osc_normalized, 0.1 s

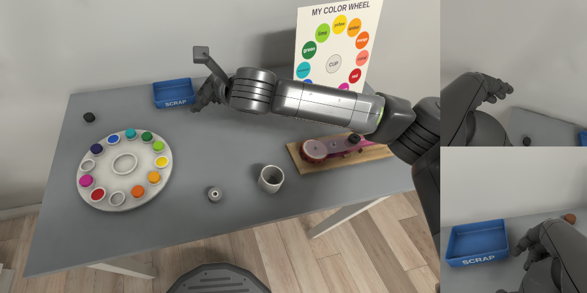R 568 21 70, 18 62 -77, 96 -28 0, 31, tips 15 15 124, 15 79 126, 6 43 74, -10 40 66, -21 39 60. L 456 375 298, 45 -55 -70, -77 -64 0, 96, tips 15 12 123, 21 -106 124, 4 -106 125, -13 -107 122, -28 -104 102. Base. Camera 150 -4 456, 57 -5 -82, -7 -100 1

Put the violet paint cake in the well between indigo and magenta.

[0.091, -0.121, -0.020, -0.006, 0.002, -0.050, 0.35, 0.000, 0.000, 0.000, 0.000, 0.000, 0.000, 0.000, 0.000, 0.000, 0.000, 0.000, 0.000, 0.000, 0.000, 0.000, 0.000, 0.000, 0.000, 0.000, 0.000, 0.000, -1.00, 0.000, 0.000, 0.000, 0.000, 0.000, 0.000, 0.000, 0.000, 0.000, 0.000, 0.000, 0.000, 0.000, 0.000, 0.000, 0.000, 0.000, 0.000]
